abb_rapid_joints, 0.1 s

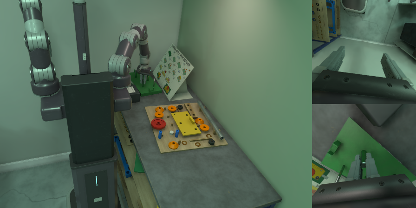R joints 35 57 20 73 1 29 -2, 440 -454 74, 1 0 -100, 55 83 0, 15. L joints 4 2 16 109 0 53 -4, 387 208 366, 0 0 -100, 0 100 0, 94. Torso joints 904. Base. Camera -1170 86 1082, 75 -31 -58, -33 -94 8
T_ROB_R: MoveAbsJ [35.1,56.8,20.2,73.1,0.5,29.4,-1.9], vmax, fine, tool0;
T_ROB_R: g_MoveTo 15.1;
T_ROB_L: MoveAbsJ [3.6,2.1,16.2,108.7,0.0,53.0,-3.6], vmax, fine, tool0;
T_ROB_L: g_MoveTo 94.0;
Set_torso [904.2];
Set_base [0.0,0.0,0.0];

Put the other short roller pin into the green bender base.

T_ROB_R: MoveAbsJ [35.0,56.8,20.2,73.1,0.5,29.4,-1.8], vmax, fine, tool0;
T_ROB_R: g_MoveTo 29.1;
